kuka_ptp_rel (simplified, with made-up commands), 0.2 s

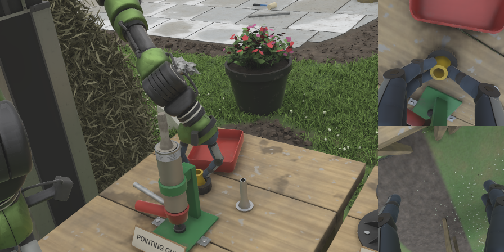R joints 18 43 34 -4 -112 -7, 611 -400 225, 8 -2 -100, 98 -20 8, 126, tips 0 -75 146, 12 74 147, -12 74 147. L joints -25 4 62 -37 -50 -106, 458 89 45, -7 -3 -100, 88 47 -8, 16, tips 0 17 144, 12 -15 145, -12 -18 146. Torso joints 834. Camera 1039 -525 640, -61 63 -48, 75 65 -11

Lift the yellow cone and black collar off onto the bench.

L: GRIP(1.4)
L: SET_thumb({thumb_x 0.0, thumb_y 6.0, thumb_z 4.0})
L: SET_index({index_x 0.0, index_y -5.0, index_z 3.0})
L: SET_middle({middle_x 0.0, middle_y -4.0, middle_z 3.0})
